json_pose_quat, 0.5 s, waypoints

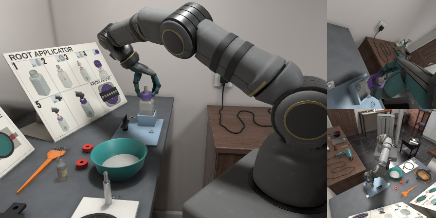R 555 -56 121, -1 0 -100, -46 -89 0, 35, tips 12 14 104, 20 62 105, 5 61 105. Base. Camera -40 439 357, 67 -65 -36, -70 -72 0
{"arm": {"position": [0.555, -0.056, 0.121], "rotation": [0.000, 0.972, -0.237, -0.004], "gripper": 0.035, "thumb": [0.012, 0.014, 0.104], "index": [0.020, 0.062, 0.105], "middle": [0.005, 0.061, 0.105]}, "base": [0.000, 0.000, 0.000]}

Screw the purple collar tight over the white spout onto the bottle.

{"arm": {"position": [0.555, -0.056, 0.123], "rotation": [-0.001, 0.973, -0.232, 0.002], "gripper": 0.039, "thumb": [0.012, 0.012, 0.105], "index": [0.021, 0.065, 0.105], "middle": [0.005, 0.064, 0.105]}}
